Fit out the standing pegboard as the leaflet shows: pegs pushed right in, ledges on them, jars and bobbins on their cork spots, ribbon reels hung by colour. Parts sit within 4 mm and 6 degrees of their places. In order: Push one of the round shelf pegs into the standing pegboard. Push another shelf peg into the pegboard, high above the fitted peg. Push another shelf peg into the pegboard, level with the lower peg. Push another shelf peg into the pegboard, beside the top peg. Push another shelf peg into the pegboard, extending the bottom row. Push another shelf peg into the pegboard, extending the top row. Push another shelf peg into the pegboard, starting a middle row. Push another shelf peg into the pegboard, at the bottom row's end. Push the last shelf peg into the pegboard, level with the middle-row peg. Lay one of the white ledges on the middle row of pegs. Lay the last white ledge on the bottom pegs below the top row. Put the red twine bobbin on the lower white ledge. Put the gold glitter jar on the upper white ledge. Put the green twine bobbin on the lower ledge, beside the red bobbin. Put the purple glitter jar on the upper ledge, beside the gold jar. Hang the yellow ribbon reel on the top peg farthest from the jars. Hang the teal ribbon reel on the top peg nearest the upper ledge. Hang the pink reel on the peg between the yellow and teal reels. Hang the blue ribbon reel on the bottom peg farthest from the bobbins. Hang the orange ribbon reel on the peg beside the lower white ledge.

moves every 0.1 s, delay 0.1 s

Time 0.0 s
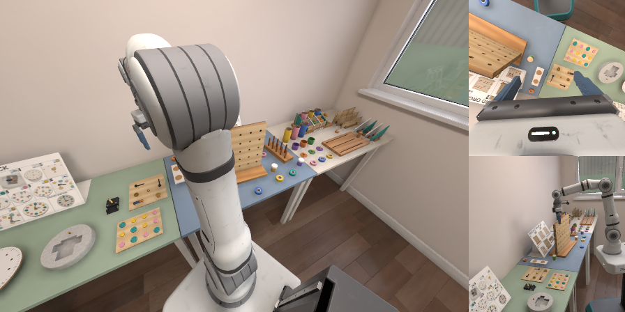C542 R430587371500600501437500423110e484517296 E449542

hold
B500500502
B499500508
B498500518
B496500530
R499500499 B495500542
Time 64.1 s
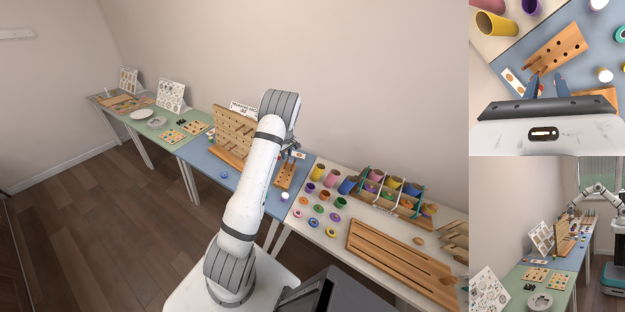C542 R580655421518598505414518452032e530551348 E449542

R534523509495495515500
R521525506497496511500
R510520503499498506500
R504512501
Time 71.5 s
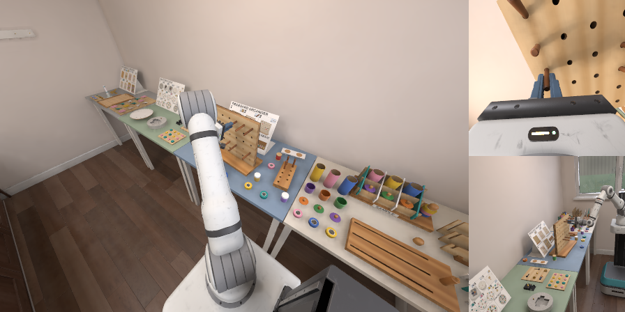C542 R495619454568499573482597519011e472549353 E449542

R502501502502500498500
hold
hold
R501500500500500500517
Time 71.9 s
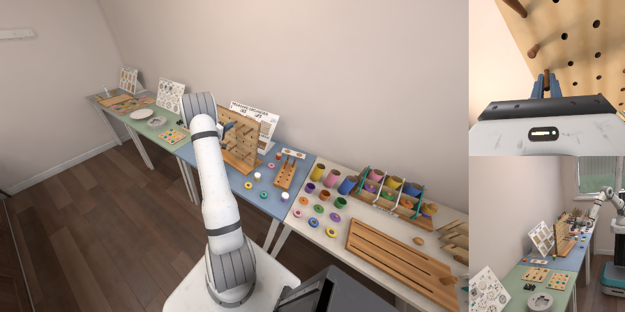C542 R496619454568496573484596521011e472550354 E449542

hold
hold
hold
hold
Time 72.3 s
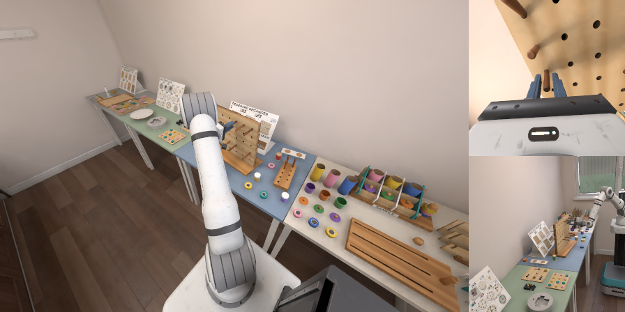C542 R496619454568496573484597521028e472550354 E449542

hold
R499500500
R496500496
R492500491
R486499484
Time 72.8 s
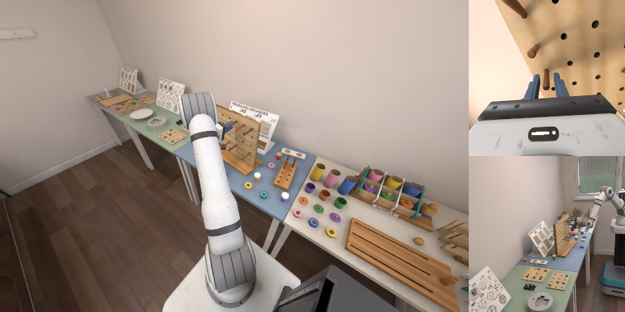C542 R493619452568495573484597521028e471550353 E449542

R482500477499501500504
R485503468496502502500
R493506460492503504500
R509511454486505507500
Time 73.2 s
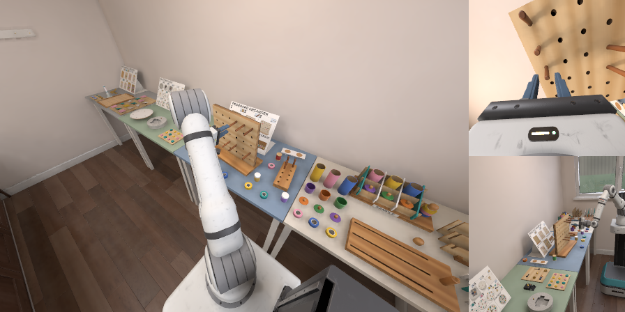C542 R488621437570505571481597513032e467544346 E449542

R525516453481506510500
R540520459479507512500
R550521468478508514500
R557522478479508514500
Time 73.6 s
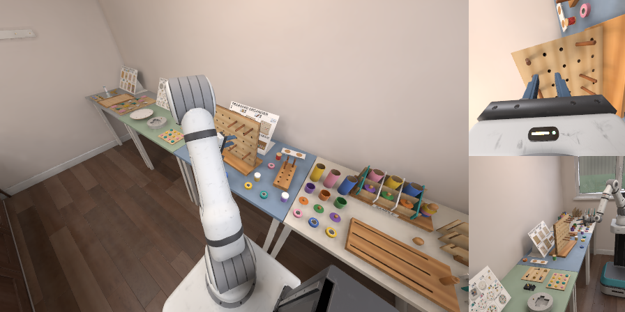C542 R503629422573534560465593489032e477533335 E449542

R560521486480507515500
R562519493482507515500
R562516498484506515500
R562516502485505515500
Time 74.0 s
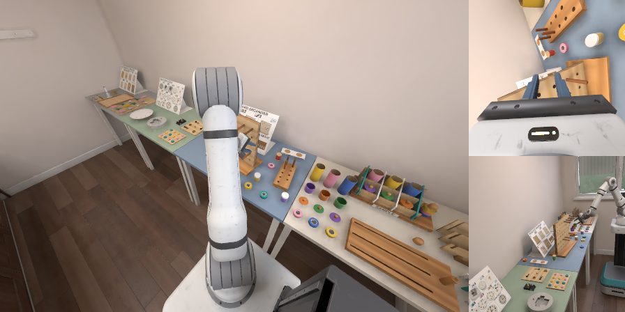C542 R530637418567563540444578470032e492530333 E449542

R561514506486505515500
R560513509487504515500
R558512511488503515500
R558512512489502515500
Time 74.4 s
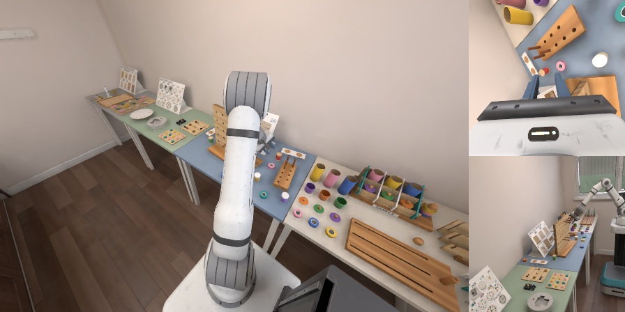C542 R556643421552583522427556461032e508535339 E449542

R557512514489501516500
R556514516490500518500
R554518517491498520500
R549523516492496521500
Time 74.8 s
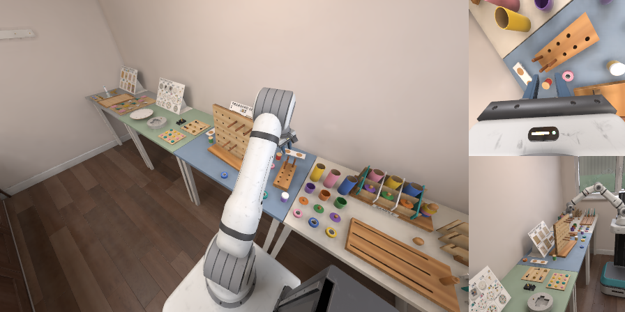C542 R581649428527596508415528455032e528551349 E449542

R543528515493495520500
R531531511495495516500
R520531507497495512500
R510523504499497507500
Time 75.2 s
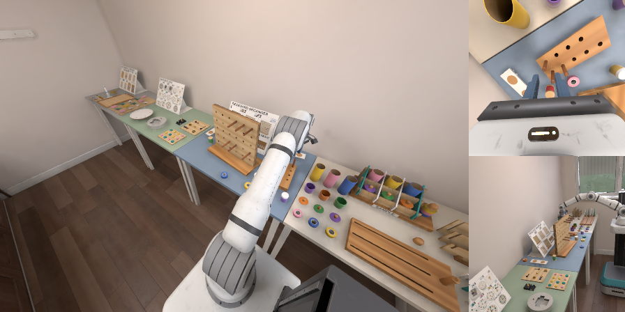C542 R595663432502600500415501447032e544576358 E449542

R504514502
R500506501
hold
R500500500
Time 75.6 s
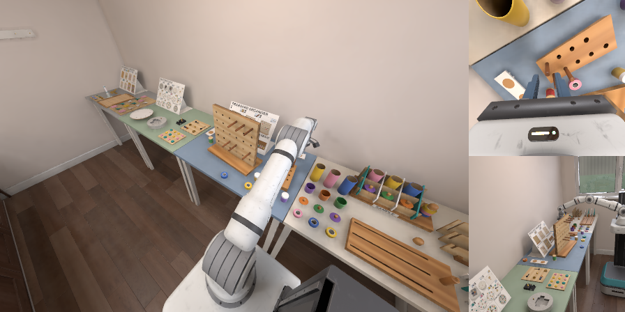C542 R596667432500600500416500446032e546581359 E449542

hold
hold
R500503500
R500507500
R499513500500499499500
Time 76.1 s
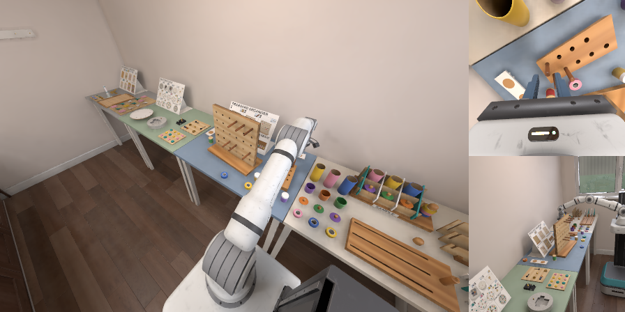C542 R596667432500600500416500446032e546581359 E449542

R499518500
R499520500
R500520499
R500517499
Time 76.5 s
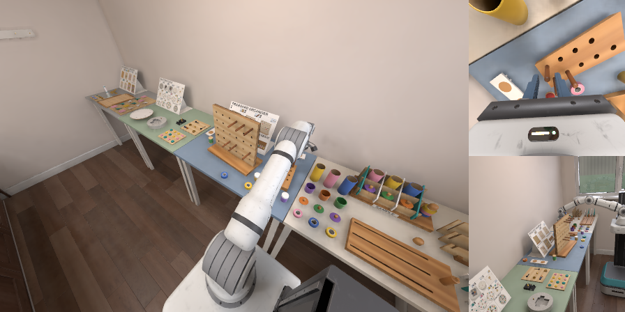C542 R596675432501600500416501446032e547584360 E449542

R500514500
R500508500
R500505500
hold
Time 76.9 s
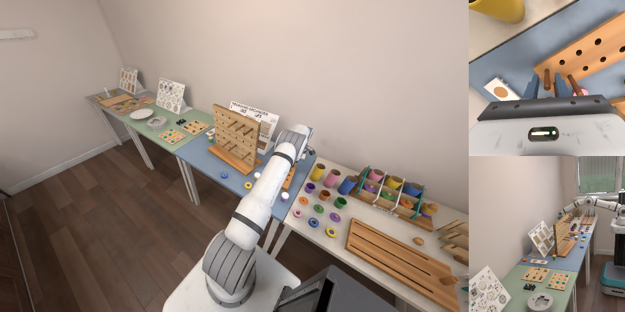C542 R596680432501600500416501446032e547587361 E449542

hold
R500499500500500499468
hold
R500500500500500500500
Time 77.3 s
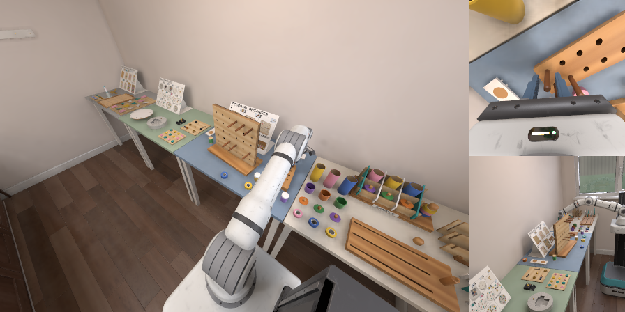C542 R596681432501600500416501446026e547586361 E449542

hold
hold
hold
hold
